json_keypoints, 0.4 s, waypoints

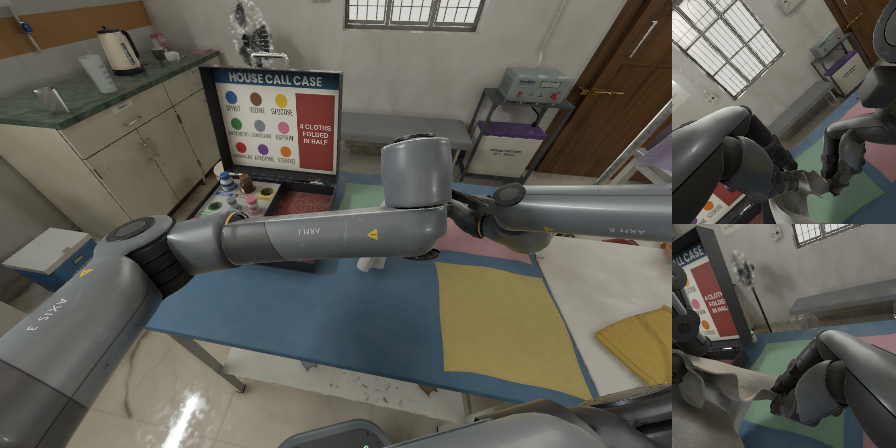R 510 -273 108, 28 76 -58, 94 -35 0, 0, tips 15 36 124, 24 49 124, 6 48 125, -14 43 56. L 478 -237 216, 30 -12 -94, -82 47 -33, 0, tips 16 -35 125, 24 -51 125, 6 -51 124, -14 -43 56. Base. Head -11 46. Camera 129 -16 522, 68 -14 -72, -20 -98 0
{"right": {"points": [476.2, -364.9, 177.3, 500.7, -269.9, 107.6, 519.4, -276.9, 107.6], "thumb": [15.3, 35.9, 124.4], "index": [23.6, 48.7, 124.4], "middle": [5.6, 47.8, 125.3], "ring": [-13.6, 42.7, 56.3]}, "left": {"points": [441.6, -222.0, 329.3, 469.8, -232.1, 212.7, 486.3, -241.5, 219.2], "thumb": [16.1, -34.8, 124.8], "index": [23.9, -51.5, 125.2], "middle": [5.6, -51.1, 124.4], "ring": [-13.6, -43.4, 56.0]}, "base": [0.0, 0.0, 0.000], "head": [-0.200, 0.799]}

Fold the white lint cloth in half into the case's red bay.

{"right": {"points": [503.1, -343.3, 212.0, 509.1, -253.1, 132.5, 528.8, -256.4, 132.7], "thumb": [18.4, 56.3, 117.7], "index": [22.8, 40.9, 121.2], "middle": [5.6, 39.6, 120.7], "ring": [-13.5, 42.8, 56.2]}, "left": {"points": [434.7, -195.6, 339.9, 459.8, -208.4, 222.8, 474.9, -220.0, 229.0], "thumb": [18.4, -56.9, 117.8], "index": [22.8, -39.9, 121.1], "middle": [5.6, -44.7, 120.6], "ring": [-13.4, -43.4, 56.0]}, "head": [-0.195, 0.800]}
